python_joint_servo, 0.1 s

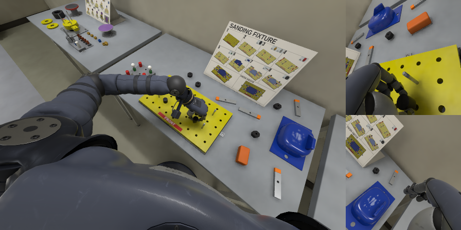R joints 82 111 -58 124 94 -73 21, 361 -469 318, 0 0 -100, 100 -8 0, 96, tips 15 -12 123, 21 106 124, 4 106 125, -13 107 122, -28 104 102. L joints 56 38 -76 118 66 -58 -5, 395 13 64, 0 0 -100, -17 98 0, 10, tips 15 -30 124, 16 -65 125, 6 -45 63, -10 -43 56, -22 -42 51. Torso joints 737. Base. Head 21 61. Camera 111 23 580, 45 17 -88, 36 -93 0
right.servo_j([1.425, 1.945, -1.017, 2.166, 1.634, -1.273, 0.362])
right.gripper.move(0.096)
right.move_thumb(0.015, -0.012, 0.123)
right.move_index(0.021, 0.106, 0.124)
right.move_middle(0.004, 0.106, 0.125)
right.move_ring(-0.013, 0.107, 0.122)
right.move_little(-0.028, 0.104, 0.102)
left.servo_j([0.985, 0.668, -1.334, 2.068, 1.157, -1.014, -0.085])
left.gripper.move(0.010)
left.move_thumb(0.015, -0.030, 0.124)
left.move_index(0.016, -0.065, 0.125)
left.move_middle(0.006, -0.045, 0.063)
left.move_ring(-0.010, -0.043, 0.056)
left.move_little(-0.022, -0.042, 0.051)
torso.move(0.737)
base.move(0.000, 0.000, 0.000)
head.move(0.364, 1.068)

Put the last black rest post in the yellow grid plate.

right.servo_j([1.425, 1.944, -1.015, 2.165, 1.635, -1.275, 0.362])
left.servo_j([0.995, 0.672, -1.352, 2.063, 1.159, -0.998, -0.085])
left.gripper.move(0.000)
left.move_thumb(0.016, -0.043, 0.120)
left.move_index(0.017, -0.052, 0.121)
